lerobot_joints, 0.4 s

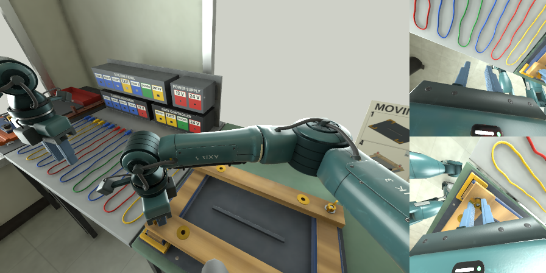R joints 85 -6 -92 93 -94 89 -17, 329 123 65, 0 1 -100, 90 43 0, 17. L joints 100 73 -89 105 -85 99 17, 418 381 165, 0 0 -100, -25 -97 -1, 34. Torso joints 335. Base. Camera 116 4 472, 80 4 -60, 5 -100 0
{"right_j1.pos": 85.5, "right_j2.pos": -5.9, "right_j3.pos": -91.6, "right_j4.pos": 92.7, "right_j5.pos": -94.5, "right_j6.pos": 88.6, "right_j7.pos": -16.6, "right_grip.pos": 15, "left_j1.pos": 99.8, "left_j2.pos": 73.3, "left_j3.pos": -88.9, "left_j4.pos": 105.0, "left_j5.pos": -84.9, "left_j6.pos": 99.3, "left_j7.pos": 17.3, "left_grip.pos": 31, "t1.pos": 334.9, "forward.pos": 0.0, "left.pos": 0.0, "turn_left.pos": 0.0}

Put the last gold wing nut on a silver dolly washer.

{"right_j1.pos": 85.8, "right_j2.pos": -5.7, "right_j3.pos": -91.3, "right_j4.pos": 92.8, "right_j5.pos": -94.2, "right_j6.pos": 88.9, "right_j7.pos": -16.7, "right_grip.pos": 31, "left_j1.pos": 99.8, "left_j2.pos": 73.3, "left_j3.pos": -88.9, "left_j4.pos": 105.0, "left_j5.pos": -84.9, "left_j6.pos": 99.3, "left_j7.pos": 17.4, "left_grip.pos": 31, "t1.pos": 334.9, "forward.pos": 0.0, "left.pos": 0.0, "turn_left.pos": 0.0}
